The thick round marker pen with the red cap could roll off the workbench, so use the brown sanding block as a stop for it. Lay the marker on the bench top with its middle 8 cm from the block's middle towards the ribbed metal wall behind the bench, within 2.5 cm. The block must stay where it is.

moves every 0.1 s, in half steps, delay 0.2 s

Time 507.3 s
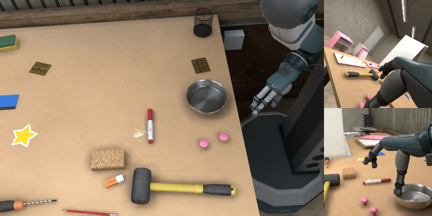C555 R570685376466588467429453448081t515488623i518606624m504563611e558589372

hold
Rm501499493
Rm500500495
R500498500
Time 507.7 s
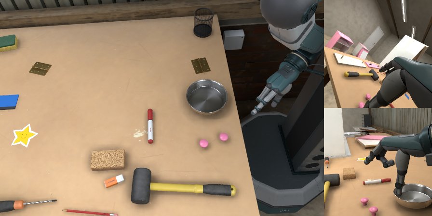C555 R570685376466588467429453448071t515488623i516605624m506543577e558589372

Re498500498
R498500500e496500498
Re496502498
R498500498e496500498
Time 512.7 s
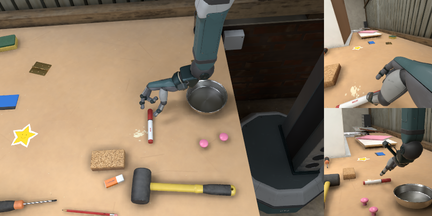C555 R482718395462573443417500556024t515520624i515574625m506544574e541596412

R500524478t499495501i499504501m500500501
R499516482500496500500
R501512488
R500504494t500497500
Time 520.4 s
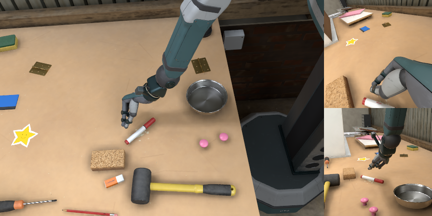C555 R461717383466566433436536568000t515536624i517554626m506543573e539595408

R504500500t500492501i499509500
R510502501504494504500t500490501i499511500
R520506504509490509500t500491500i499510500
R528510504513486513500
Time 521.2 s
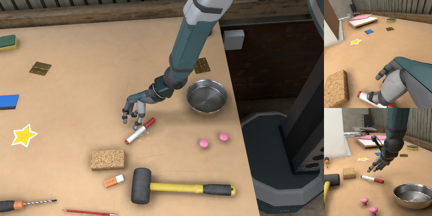C555 R467719385466568435425522562023t515520624i515574626m506544574e539596408

R522514498513486513500t501501500
R520514498511488511500
R514512495509490509500
R508512495507492509500
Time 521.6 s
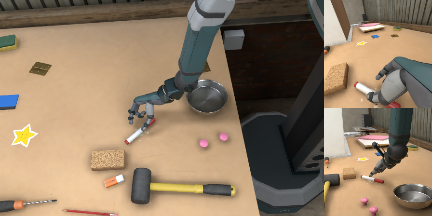C555 R472721385466571439417508555023t515521625i515574626m506544574e539599408

R505512492506494506500
R501512492504496504500
R496510494502496502500
R496506496
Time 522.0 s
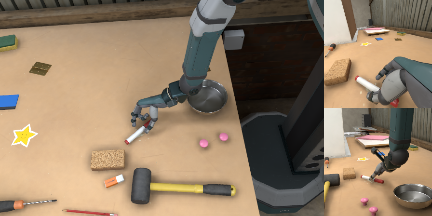C555 R474724383466573440414501551022t515521624i515574626m506544574e539603407

hold
hold
R500500502t500502500i500497500
R500502502t500505500i500495500
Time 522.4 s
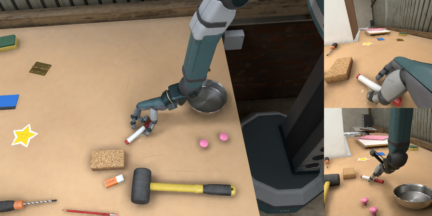C555 R473725383466573441413500550022t515521624i515573626m506544574e540604407

Ri500495500
Rt500505500i500495500
Rt500504500i500495500
Rt500504500i500495500
Rt499504500i500495500
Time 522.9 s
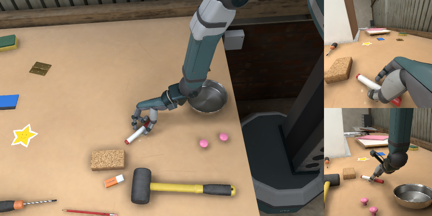C555 R473725383466573441414500550012t516528624i515567626m506543574e540604407

Rt499504500i500494500
Rt500504500i501494500
Rt500505500i501494500
Rt500502499i500497499
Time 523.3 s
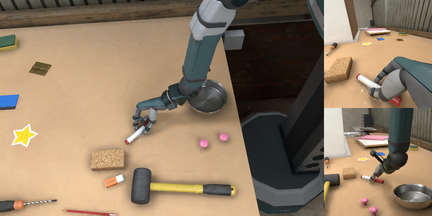C555 R473725383466573441414500550006t515531625i515562626m506543574e540604407

R500500500500500500500t501506498i501493497m500500498
Rt501510497i502490496m500500497
Rt501511497i502490497
Rm500500497
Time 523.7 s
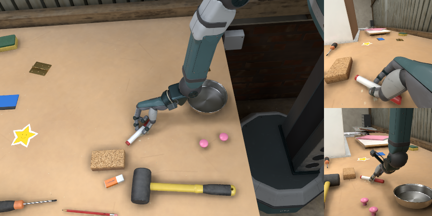C555 R473725383466573441414500550004t515532624i516559625m506544573e540604407

R500492500i501490497m500500497
R498482500498502500500m500500497
R492472499494504498500t502510497m500500497
R486468499492506493500
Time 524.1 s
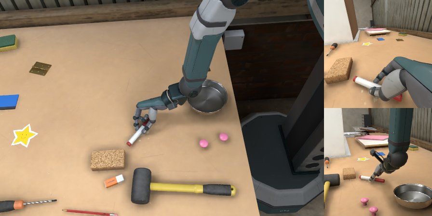C555 R473724383465572440414501551003t515533624i516559626m506544569e539602407

R480468496491508489500m500500497
R478474496489510487500
R480480496491510487500m500500497
R484486499493508489500
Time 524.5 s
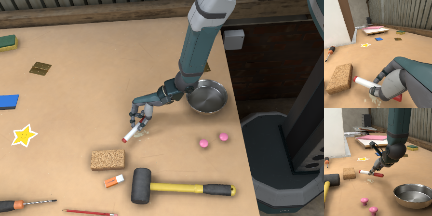C555 R470717382467571438417510555003t515533624i516559626m506544566e539596407

R490494499
Rm500501498
hold
hold
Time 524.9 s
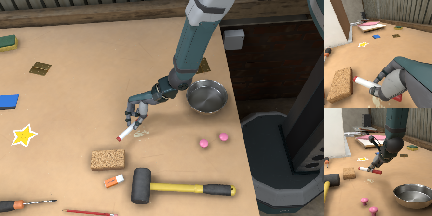C555 R467716382468570437420515558003t515533624i516559626m507545563e539594407

R494500502496504496500
R488500501491510489500
R480500498489514483500
R476500498487516481500
R470500498486520479500
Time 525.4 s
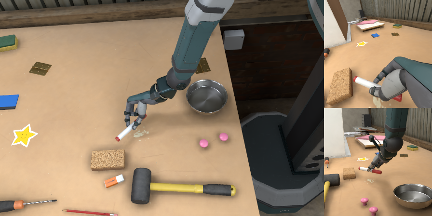C555 R466716382468569435424522561003t515533624i516559626m507545563e539594407

R468500499486522477500
R466502499488522477500
R466504499488522477500
R466504497490522479500
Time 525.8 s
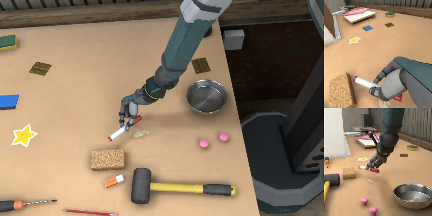C555 R459716381469567433438539568003t515533624i516559626m507545563e539595407

R466506497491520481500
R470508498493518483500
R472510500493516485500
R474514500495514488500
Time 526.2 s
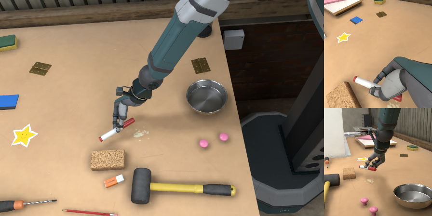C555 R452717380469567432455553572003t515533624i516559626m507545563e539602407

R478518500495512490500t503510497
R482520499497510492500
R488524499498508494500e508548501
R494522500
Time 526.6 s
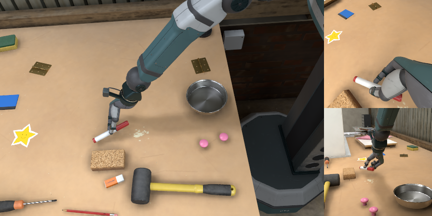C555 R447720380469567433467559574003t515533624i516559626m507545563e541612407

R498516502500502500500
R498506500
hold
hold
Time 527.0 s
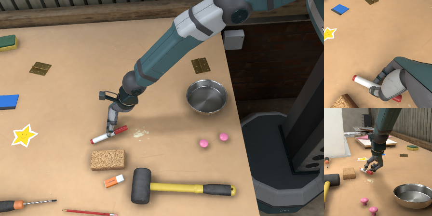C555 R446724380468567433471560574003t516534624i516559626m507545563e542618408

hold
R500498502500500500500t500503499i500497499
Rt499495501i499507502m500500501
Rt499491502i499511502m500500502
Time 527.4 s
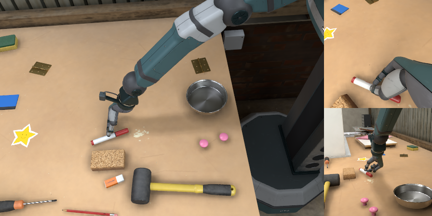C555 R446724380468567433470560574000t517539623i517552624m507545563e542618408

Rt499491501i499512501
Rt499493501m500497505
Ri499504500m500499504
hold
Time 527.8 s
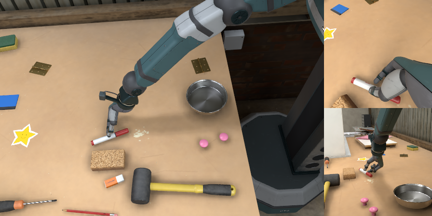C555 R446724380468567433471560574009t516530624i516563625m507544565e542618408

Ri499503500m500500502
R502496502i499503501m500500502
R506482504i499504501m500500502
R509466511m500500502
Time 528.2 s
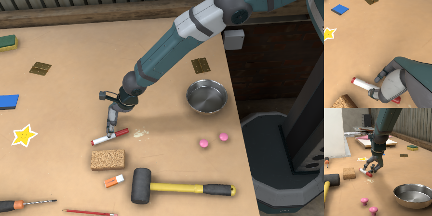C555 R446724380468567433471560574011t516528624i516564625m507543569e541617408

R517450515502498500500i499500500m500500502
R530440520504494500500t499489500i500509500m500500502
R542432525506492500500t500489500m500500502
R550434526506490498500m499500502
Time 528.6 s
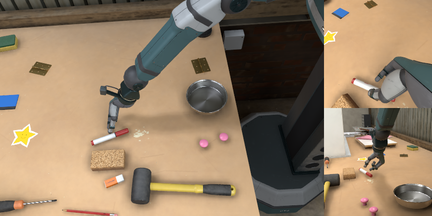C555 R449717382468567433470560574013t515528624i515568626m507543571e539600408

R550444524508488499500t500496500m499500502
R544456522506488498500m500501502
R537468515506492498500
R523480508504494498500
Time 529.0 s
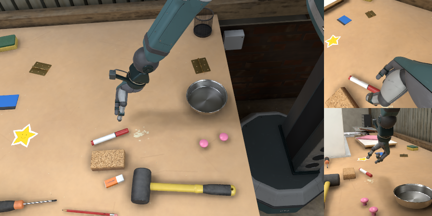C555 R459704388473570434464556575027t515517624i515577626m506543573e540581410

R510492503
hold
R500500500500500500500
hold
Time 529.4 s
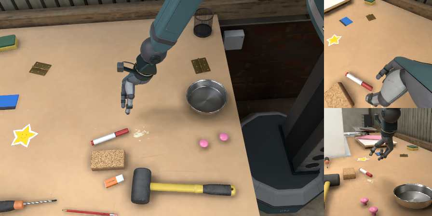C555 R464700390476572435462555575029t515517625i515577626m507544575e541576411

hold
hold
hold
hold
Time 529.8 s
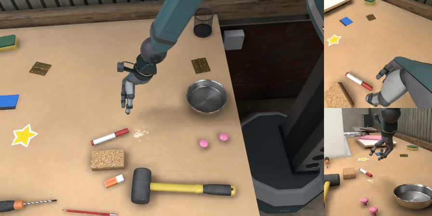C555 R464700390476572435462555575029t515517625i515577626m507544575e541576411

hold
hold
hold
hold
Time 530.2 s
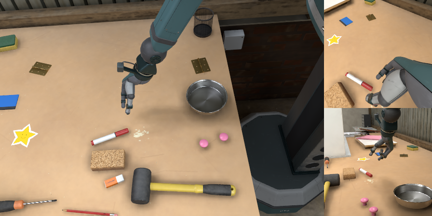C555 R463700390476572435462555575029t515517625i515577626m507544575e541576411

done
